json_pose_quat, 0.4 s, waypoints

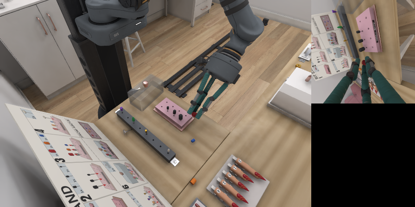R 632 -76 81, 0 -73 -68, -46 60 -65, 20. Base. Camera 805 -410 577, -46 43 -78, 71 70 -4
{"arm": {"position": [0.632, -0.076, 0.081], "rotation": [0.095, 0.219, -0.890, 0.388], "gripper": 0.020}, "base": [0.000, 0.000, 0.000]}

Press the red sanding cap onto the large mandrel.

{"arm": {"position": [0.619, -0.084, 0.091], "rotation": [0.177, 0.288, -0.803, 0.491], "gripper": 0.012}}
